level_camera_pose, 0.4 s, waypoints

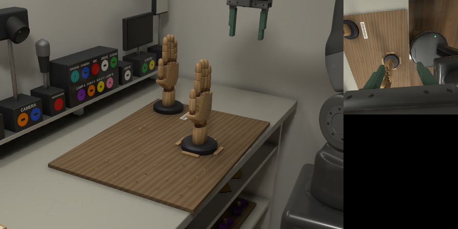R 209 258 1236, -1 100 0, 88 0 -47, 70. Base. Camera 585, 1 38 93, 100 -3 0
R552565559499600500588500453070 B500500500

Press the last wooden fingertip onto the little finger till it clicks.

R554564560500600501588500453070
